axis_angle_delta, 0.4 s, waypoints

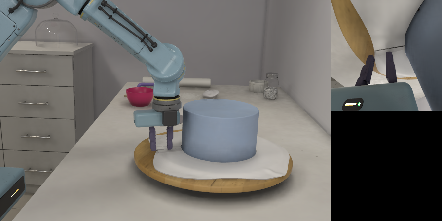R 590 102 68, 3 0 -100, 96 26 3, 28. Base. Camera 635 -811 403, -5 96 -26, 100 6 2

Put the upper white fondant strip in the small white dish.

position: 0.1 0.0 -1.2; rotation: 0.04 -0.14 0.99 0.6
